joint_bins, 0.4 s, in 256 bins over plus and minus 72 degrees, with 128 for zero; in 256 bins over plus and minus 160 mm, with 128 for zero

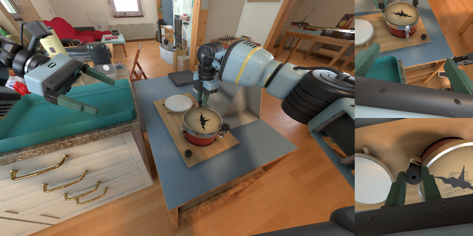R joints 126 21 -89 58 -88 94 105, 660 -184 119, -1 1 -100, -93 -37 0, 27. L joints 100 41 -35 94 -65 90 -46, 527 156 275, -6 -83 -56, -99 13 -10, 110. Torso joints 329. Base. Head -7 44. Camera 221 -11 453, 72 -9 -69, -13 -99 0

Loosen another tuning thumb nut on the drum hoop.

127 127 129 128 126 129 39 0 128 128 128 128 128 128 128 255 128 128 128 128 128 128
